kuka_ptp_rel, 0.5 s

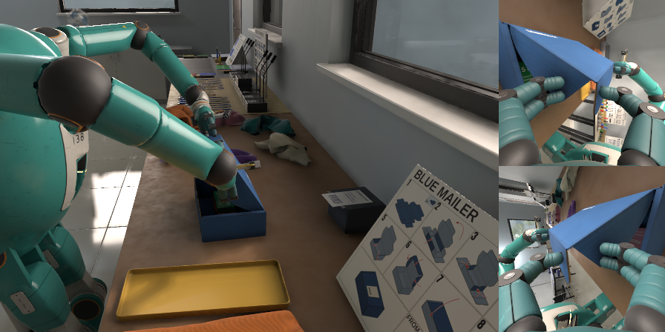R joints 89 65 -109 93 15 35 -131, 494 -98 182, 13 90 -42, 12 -44 -89, 49, tips 0 -34 129, 12 31 130, -12 33 132. L joints 86 69 -106 100 19 28 -135, 483 108 183, 21 -89 -41, -8 -43 90, 46, tips 0 32 130, 12 -31 131, -12 -31 131. Torso joints 482. Base. Camera 427 -1025 576, 13 92 -38, 99 -14 0

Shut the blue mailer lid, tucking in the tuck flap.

R: PTP_REL {A1 -24.43, A2 5.25, A3 21.53, A4 14.66, A5 -5.16, A6 -22.38, A7 -28.37}
R: GRIP(44.0)
R: SET_thumb({thumb_x 0.0, thumb_y 2.4, thumb_z -0.2})
R: SET_middle({middle_x 0.0, middle_y -1.8, middle_z -0.6})
L: PTP_REL {A1 -30.68, A2 2.22, A3 27.84, A4 13.49, A5 0.07, A6 -23.42, A7 -34.55}
L: GRIP(36.7)
L: SET_thumb({thumb_x 0.0, thumb_y -2.7, thumb_z -0.4})
L: SET_index({index_x 0.0, index_y 3.3, index_z -0.7})
L: SET_middle({middle_x 0.0, middle_y 2.1, middle_z 0.0})
